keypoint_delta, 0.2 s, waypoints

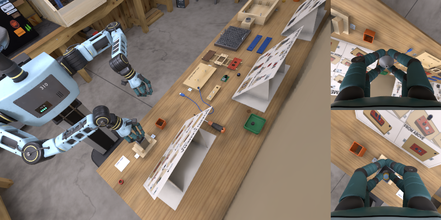R -260 708 342, 43 90 0, 0 0 -100, 0, tips 19 -6 130, 19 5 131, -19 14 131, -19 -13 131. L -220 668 571, 38 91 -14, 18 7 98, 3, tips 19 11 130, 19 -8 130, -19 -7 130, -19 9 130. Base. Camera 861, -15 82 55, 98 18 0

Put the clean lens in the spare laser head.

R500505501t500509496i500485492m500484494r500517493 L500500500499500496501500505t498492496i505513493m505511495r505486494 B500500500
